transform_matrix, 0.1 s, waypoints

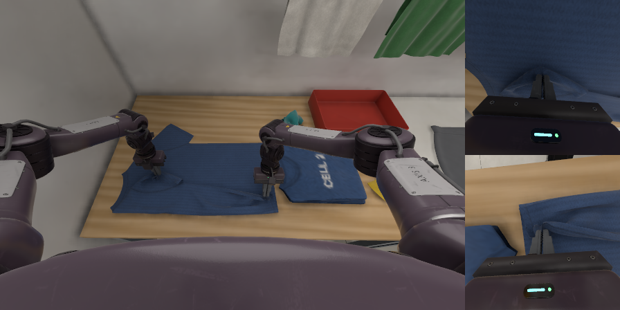R 393 -137 33, -41 0 -91, 0 100 0, 3. L 488 334 34, -16 0 -99, 0 -100 0, 4. Base. Head 0 58. Camera 128 2 764, 52 0 -85, 0 -100 0
right matrix: -0.912 0.000 -0.410 0.393 0.001 1.000 -0.001 -0.137 0.410 -0.001 -0.912 0.033; gripper: 0.003
left matrix: 0.988 -0.002 -0.155 0.488 -0.003 -1.000 -0.003 0.334 -0.155 0.004 -0.988 0.034; gripper: 0.004
base: 0.000 0.000 0.000
head: 0.002 1.013

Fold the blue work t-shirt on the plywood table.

right matrix: -0.915 0.000 -0.403 0.384 -0.001 1.000 0.001 -0.135 0.403 0.001 -0.915 0.033; gripper: 0.000
left matrix: 0.988 0.002 -0.153 0.478 0.001 -1.000 -0.010 0.336 -0.153 0.009 -0.988 0.034; gripper: 0.003
base: 0.008 -0.003 0.000
head: 0.010 1.011
